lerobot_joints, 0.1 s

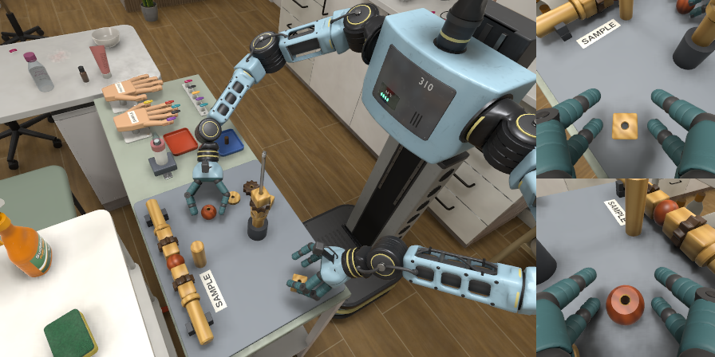R joints 56 43 -81 72 128 -33 16, 586 -116 47, 35 74 -57, 91 -42 0, 59, tips 19 -37 131, 19 37 131, -19 37 131, -19 -37 131. L joints 82 69 -113 123 43 -27 127, 471 167 89, 52 -45 -73, -66 -75 0, 51, tips 19 34 131, 19 -33 131, -19 -34 131, -19 33 131. Torso joints 684. Base. Camera 732 381 825, -35 -52 -78, -87 48 7
{"right_j1.pos": 55.8, "right_j2.pos": 43.0, "right_j3.pos": -80.8, "right_j4.pos": 72.4, "right_j5.pos": 127.6, "right_j6.pos": -32.6, "right_j7.pos": 15.7, "right_grip.pos": 52, "right_thumb_x.pos": 18.6, "right_thumb_y.pos": -37.4, "right_thumb_z.pos": 131.2, "right_index_x.pos": 18.6, "right_index_y.pos": 37.4, "right_index_z.pos": 130.8, "right_middle_x.pos": -18.6, "right_middle_y.pos": 36.9, "right_middle_z.pos": 131.1, "right_ring_x.pos": -18.6, "right_ring_y.pos": -36.8, "right_ring_z.pos": 130.9, "left_j1.pos": 81.8, "left_j2.pos": 69.4, "left_j3.pos": -113.4, "left_j4.pos": 122.5, "left_j5.pos": 42.6, "left_j6.pos": -26.7, "left_j7.pos": 126.9, "left_grip.pos": 45, "left_thumb_x.pos": 18.6, "left_thumb_y.pos": 33.5, "left_thumb_z.pos": 130.8, "left_index_x.pos": 18.6, "left_index_y.pos": -33.3, "left_index_z.pos": 131.0, "left_middle_x.pos": -18.6, "left_middle_y.pos": -33.5, "left_middle_z.pos": 131.3, "left_ring_x.pos": -18.6, "left_ring_y.pos": 32.8, "left_ring_z.pos": 131.0, "t1.pos": 683.8, "forward.pos": 0.0, "left.pos": 0.0, "turn_left.pos": 0.0}

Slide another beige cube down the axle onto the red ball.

{"right_j1.pos": 55.9, "right_j2.pos": 43.0, "right_j3.pos": -80.9, "right_j4.pos": 72.5, "right_j5.pos": 127.6, "right_j6.pos": -32.6, "right_j7.pos": 15.8, "right_grip.pos": 44, "right_thumb_x.pos": 18.6, "right_thumb_y.pos": -34.4, "right_thumb_z.pos": 131.2, "right_index_x.pos": 18.6, "right_index_y.pos": 32.4, "right_index_z.pos": 130.9, "right_middle_x.pos": -18.6, "right_middle_y.pos": 31.9, "right_middle_z.pos": 131.1, "right_ring_x.pos": -18.6, "right_ring_y.pos": -31.8, "right_ring_z.pos": 130.9, "left_j1.pos": 81.8, "left_j2.pos": 69.4, "left_j3.pos": -113.4, "left_j4.pos": 122.5, "left_j5.pos": 42.6, "left_j6.pos": -26.7, "left_j7.pos": 126.9, "left_grip.pos": 46, "left_thumb_x.pos": 18.6, "left_thumb_y.pos": 33.8, "left_thumb_z.pos": 130.8, "left_index_x.pos": 18.6, "left_index_y.pos": -33.7, "left_index_z.pos": 131.1, "left_middle_x.pos": -18.6, "left_middle_y.pos": -33.7, "left_middle_z.pos": 130.6, "left_ring_x.pos": -18.6, "left_ring_y.pos": 33.0, "left_ring_z.pos": 130.5, "t1.pos": 683.8, "forward.pos": -0.1, "left.pos": -0.1, "turn_left.pos": 0.0}
